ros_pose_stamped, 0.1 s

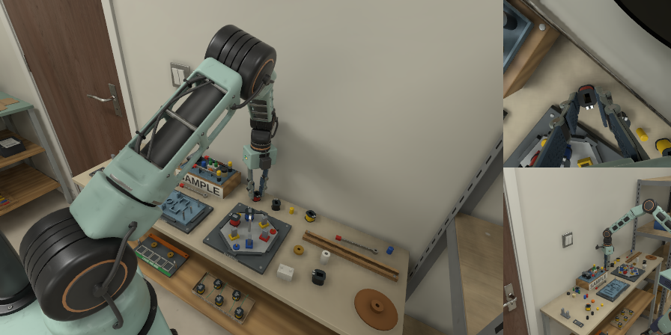R 544 235 875, 0 0 -100, 97 -23 0, 29. Base. Camera 58 -297 1467, 54 63 -56, 78 -62 6
pose: {position: {x: 0.5439, y: 0.2353, z: 0.8746}, orientation: {x: 0.784, y: 0.620, z: 0.000, w: 0.001}}
gripper: {position: 0.0286}
base: {forward: 0.0000, left: 0.0000, turn_left: 0.000}

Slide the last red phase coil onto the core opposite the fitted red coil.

pose: {position: {x: 0.5439, y: 0.2353, z: 0.8791}, orientation: {x: 0.784, y: 0.620, z: 0.000, w: 0.001}}
gripper: {position: 0.0229}
